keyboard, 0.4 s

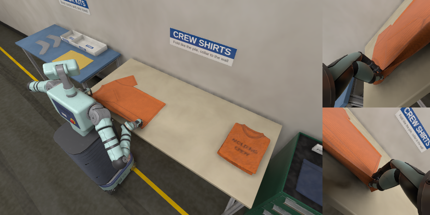R -216 1275 866, 14 97 20, 57 -25 78, 0, tips 13 28 105, 18 40 105, 4 40 106. L -716 1275 1230, 14 97 20, -57 24 -78, 0, tips 12 -28 105, 18 -41 105, 2 -41 106. Base. Camera 1317, -2 77 64, 100 3 0

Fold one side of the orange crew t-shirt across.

R> a11 f12 s16 i4 l3 L> a11 f12 s15 i4 l3 x1
